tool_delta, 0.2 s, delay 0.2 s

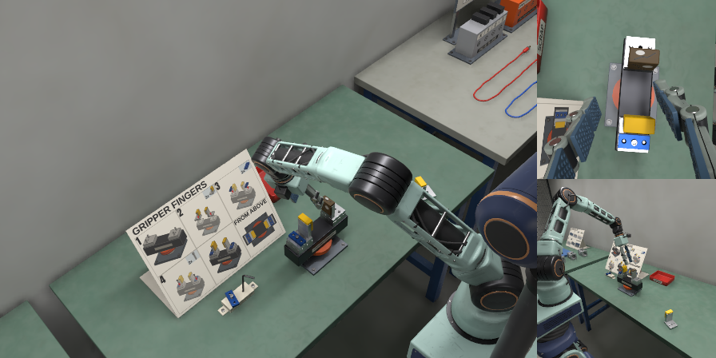R 29 1193 1027, 30 91 28, 87 -14 -47, 65. Base. Camera 1426, -4 73 68, 100 6 0

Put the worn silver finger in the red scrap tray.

R522529518497512540500
